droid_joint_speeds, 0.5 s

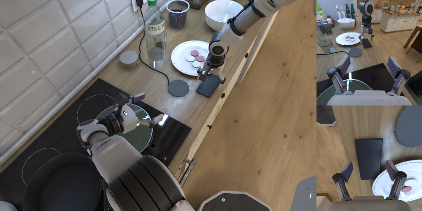R joints 130 30 103 -41 -29 -76, 519 -417 33, 0 0 -100, 100 -1 0, 86. L joints 109 -16 58 80 -87 -131, 607 -111 173, -33 -91 -26, -94 34 0, 96. Torso joints 703. Camera 373 155 729, 33 -42 -85, -83 -55 -5

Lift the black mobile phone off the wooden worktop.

[-0.09, -0.02, -0.02, 0.01, 0.08, 0.00, 0.10, 0.00, 0.00, 0.00, 0.00, 0.00, 0.00, 0.00, 0.000]
